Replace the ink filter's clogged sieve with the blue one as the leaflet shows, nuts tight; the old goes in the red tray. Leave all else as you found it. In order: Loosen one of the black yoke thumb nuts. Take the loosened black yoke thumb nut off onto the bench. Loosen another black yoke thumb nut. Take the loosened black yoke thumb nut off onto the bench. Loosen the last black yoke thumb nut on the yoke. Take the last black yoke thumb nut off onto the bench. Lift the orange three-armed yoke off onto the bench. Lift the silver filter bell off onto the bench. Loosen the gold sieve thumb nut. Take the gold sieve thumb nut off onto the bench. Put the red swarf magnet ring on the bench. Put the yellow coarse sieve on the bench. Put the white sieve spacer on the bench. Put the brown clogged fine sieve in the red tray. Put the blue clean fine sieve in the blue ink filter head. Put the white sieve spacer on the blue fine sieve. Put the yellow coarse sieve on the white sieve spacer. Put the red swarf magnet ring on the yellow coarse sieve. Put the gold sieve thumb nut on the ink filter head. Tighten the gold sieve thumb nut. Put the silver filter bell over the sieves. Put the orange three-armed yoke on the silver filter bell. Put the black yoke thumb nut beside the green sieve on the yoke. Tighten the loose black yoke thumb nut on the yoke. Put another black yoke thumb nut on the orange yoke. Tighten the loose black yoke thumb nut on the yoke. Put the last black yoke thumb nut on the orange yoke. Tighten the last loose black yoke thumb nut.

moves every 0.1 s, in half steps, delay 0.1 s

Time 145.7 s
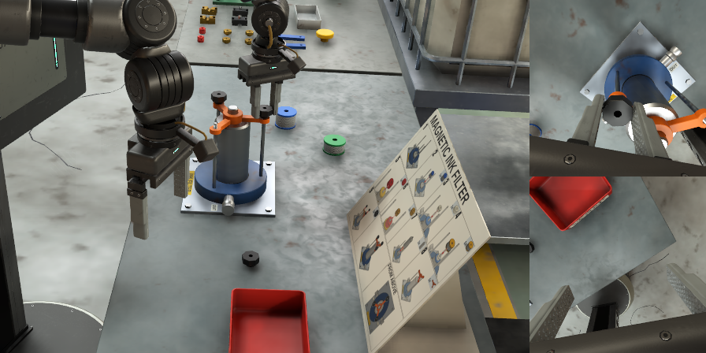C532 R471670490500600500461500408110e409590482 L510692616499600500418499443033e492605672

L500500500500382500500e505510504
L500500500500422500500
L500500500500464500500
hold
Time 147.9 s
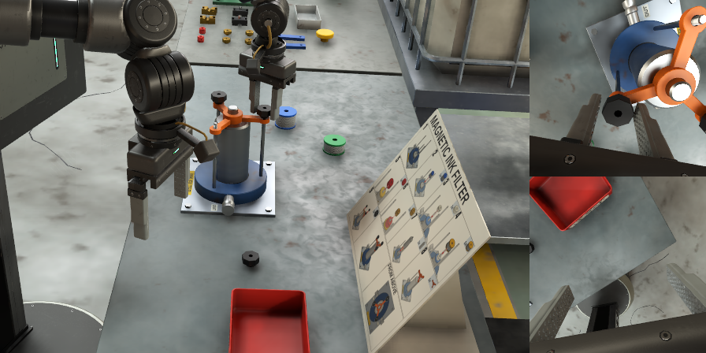C532 R471671490500600500461500408110e409591482 L510692616500600500424500564040e489600670

L500500500500636500500
L502500501500636500500e502504501
L500500500500634500500
L500500500500636500500
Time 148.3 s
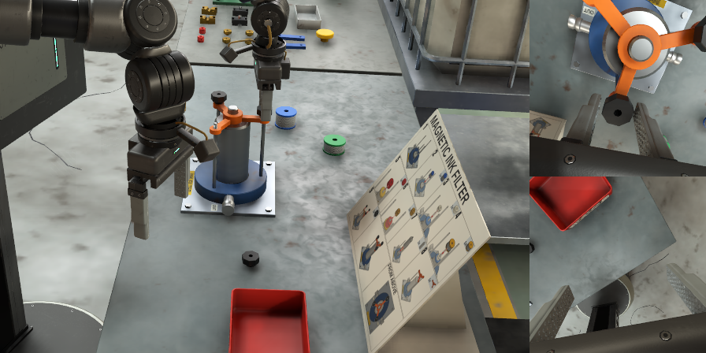C532 R471671490500600500461500408110e409590482 L510692616500600500503500600040e490600670

L500500500500636500500e500500500
L499500502500636500500
L500500500500636500500
L500500500500636500500e502502501
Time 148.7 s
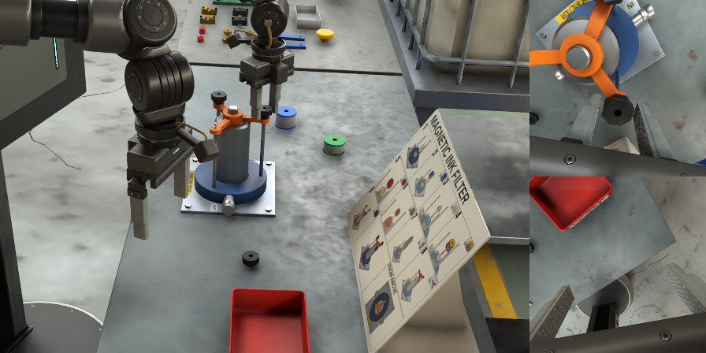C532 R471671490500600500461500408110e409591482 L510692616500600500580500560040e490601671

L498498499500636500500
L500500500500636500500
L500500500500608500460
L500500500500560500500
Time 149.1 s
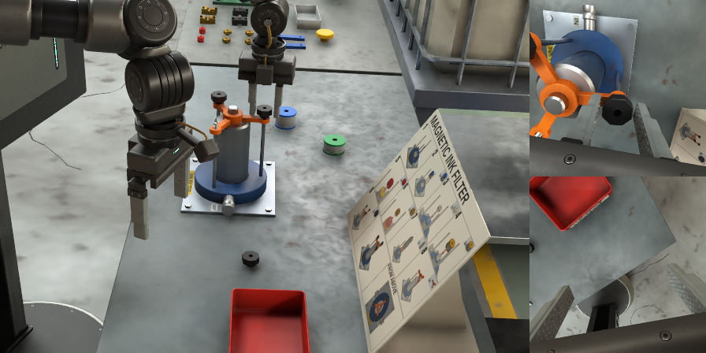C532 R471670490500600500461500408110e409590482 L510692616500600500597500475040e489600671

hold
L500500500500502500500
hold
hold
L502498501500474500500
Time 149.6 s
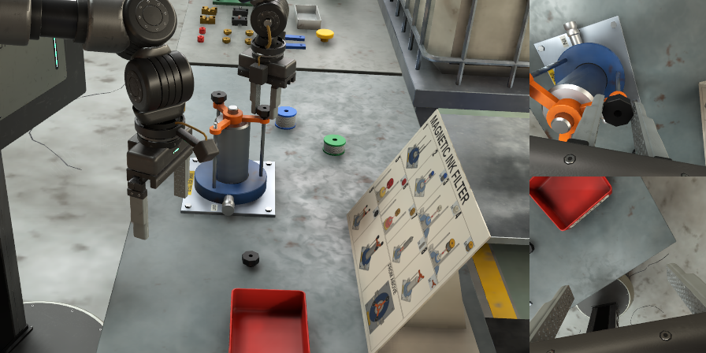C532 R471670490500600500461500408110e409590482 L510692616500600500587500450033e489599670

L502498501500426500500
L502498501500384500500
L500498500500366500500
L500498500500362500500e506514505
